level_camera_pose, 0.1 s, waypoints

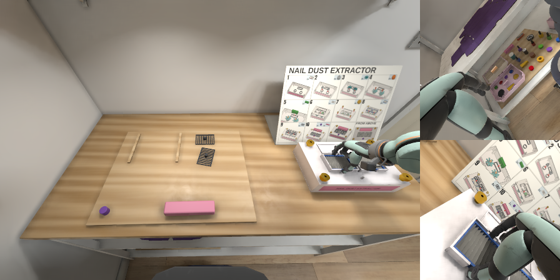R 427 438 291, 0 100 -1, 0 1 100, 35, tips 13 6 105, 13 70 105, 5 37 53. L -332 843 -103, 0 100 0, 0 0 -100, 81, tips 13 10 103, 18 -89 104, 3 -89 105. Base. Head 0 38. Camera 1312, 0 75 66, 100 0 0
R607609323500600499500501600035t500500500i500500500m500500500 L417711224500600500500500400081t500500500i500500500m500500500 B500500500 E500500

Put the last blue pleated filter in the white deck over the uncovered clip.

R607609323500600500500500600040t500497500i501502500 E496499
